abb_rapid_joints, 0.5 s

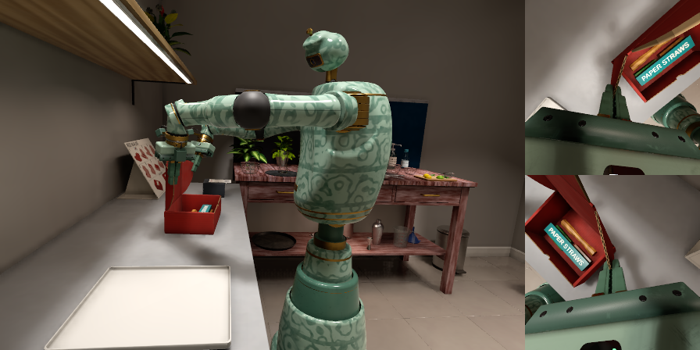R joints 72 44 -69 91 101 -76 7, 566 -173 178, 29 41 -86, 84 -55 2, 2. L joints 91 33 -91 81 115 -90 21, 569 158 193, 13 -16 -98, -80 -59 -1, 2. Torso joints 389. Base. Camera 335 1101 384, -5 -98 -17, -100 4 5
T_ROB_R: MoveAbsJ [71.9,43.8,-69.5,91.5,100.9,-76.5,7.4], vmax, fine, tool0;
T_ROB_R: g_MoveTo 2.2;
T_ROB_L: MoveAbsJ [91.4,32.6,-90.7,80.5,114.6,-89.8,20.9], vmax, fine, tool0;
T_ROB_L: g_MoveTo 2.3;
Set_torso [389.0];
Set_base [0.0,0.0,0.0];

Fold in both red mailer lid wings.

T_ROB_R: MoveAbsJ [67.9,41.8,-75.7,114.3,64.6,-86.7,79.5], vmax, fine, tool0;
T_ROB_R: g_MoveTo 0.3;
T_ROB_L: MoveAbsJ [95.4,33.3,-99.0,98.0,99.3,-84.1,76.1], vmax, fine, tool0;
T_ROB_L: g_MoveTo 0.1;
Set_base [-0.1,0.0,0.0];
